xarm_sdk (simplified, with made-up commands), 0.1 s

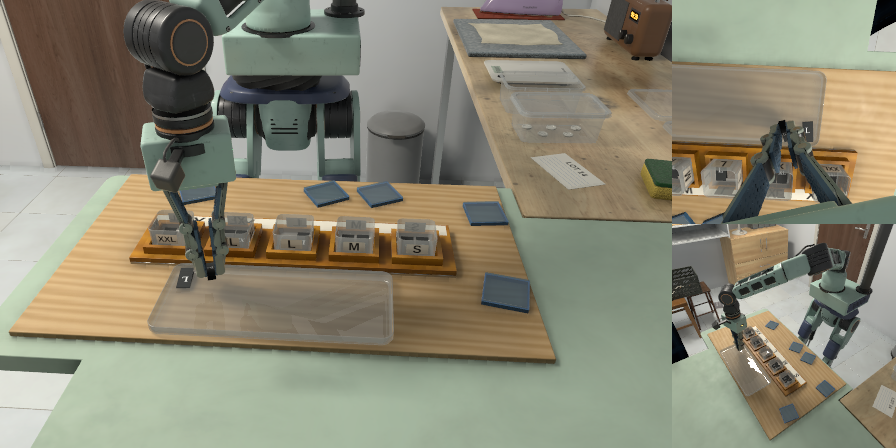R 617 -45 60, 1 1 -100, 24 -97 -1, 10. Base. Camera 1174 122 492, -83 0 -56, 0 100 0
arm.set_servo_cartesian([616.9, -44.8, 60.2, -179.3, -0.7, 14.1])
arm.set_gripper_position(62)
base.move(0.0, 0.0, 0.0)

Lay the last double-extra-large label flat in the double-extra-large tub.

arm.set_servo_cartesian([611.6, -48.2, 81.2, -177.1, -2.9, 36.0])
arm.set_gripper_position(57)
base.move(-0.2, -0.2, 0.0)
